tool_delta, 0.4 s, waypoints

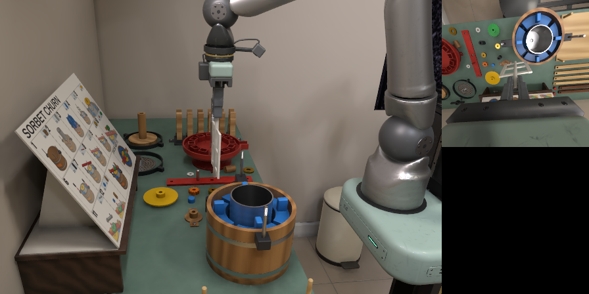R 1 285 828, -1 100 0, 12 0 -99, 9. Base. Camera 632, 1 41 91, 100 -3 0

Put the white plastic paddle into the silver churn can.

R566586469500500500491 B500500500
